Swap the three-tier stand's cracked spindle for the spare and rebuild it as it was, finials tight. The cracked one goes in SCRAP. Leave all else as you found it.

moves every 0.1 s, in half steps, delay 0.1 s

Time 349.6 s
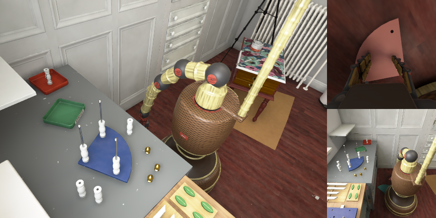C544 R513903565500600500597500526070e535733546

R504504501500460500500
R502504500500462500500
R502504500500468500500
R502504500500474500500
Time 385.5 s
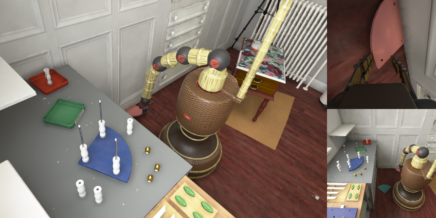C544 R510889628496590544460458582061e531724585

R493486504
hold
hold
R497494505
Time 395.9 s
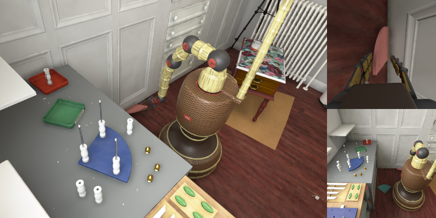C544 R508880631446576535442436550060e555722596

R493490504503504503500
R493490502503504503500
hold
hold
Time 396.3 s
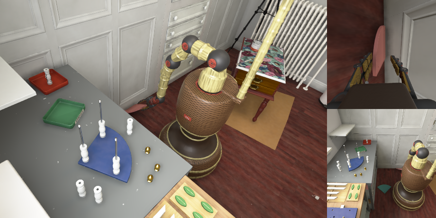C544 R506878632446575539444434549060e554722594

hold
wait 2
R498496500500500498464
R498498500502504499500
R494498499505508497500
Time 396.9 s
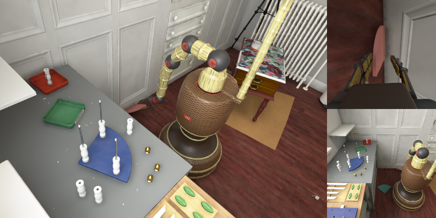C544 R506878632447575540444434549060e553722594

R495498497505510495500
R491498496508512492500
R491498494511516490500
R485500492513520489500
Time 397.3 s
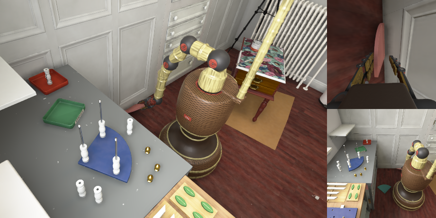C544 R505878632453575547445434550047e549722590

R481498493515520489500
R477500494515520489500
R477500492515520489500
R477500494515520489500
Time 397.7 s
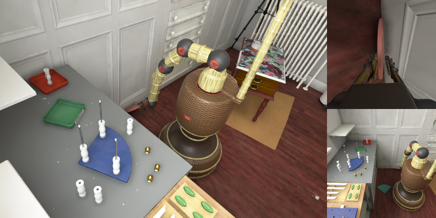C544 R501879631466572560446433551024e541724580

R479500493515518487500
R481500493515518487500
R483500494513516489500
R487502495511514490500
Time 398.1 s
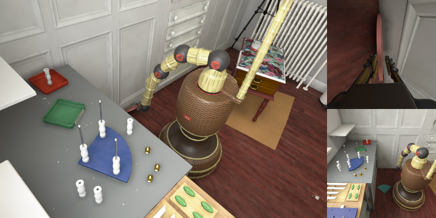C544 R498879630481568571447432550024e534729571

R488500497508512492500
R490498498505508495500
R494498499505506497500
R499498498
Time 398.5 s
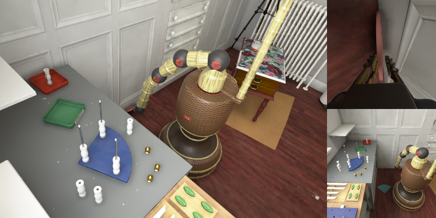C544 R496880629490565576447432551024e531734565

hold
hold
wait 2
R502496500500500502476
hold
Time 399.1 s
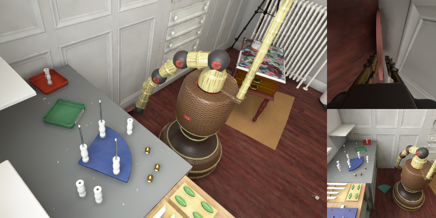C544 R496880629491564576447432550024e531735564

hold
hold
hold
hold
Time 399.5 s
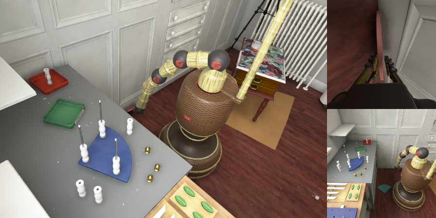C544 R496880629490564576447432551020e531735564

hold
R498496501500500500500
R498496501
hold
